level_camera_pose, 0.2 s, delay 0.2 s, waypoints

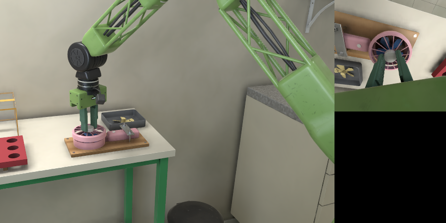R -224 489 1094, 0 100 0, -62 0 -79, 28. Camera 1369, 2 35 94, 100 -5 0
R444622524500600500438500421028

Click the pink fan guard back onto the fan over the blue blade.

R444626524500600500438500422000
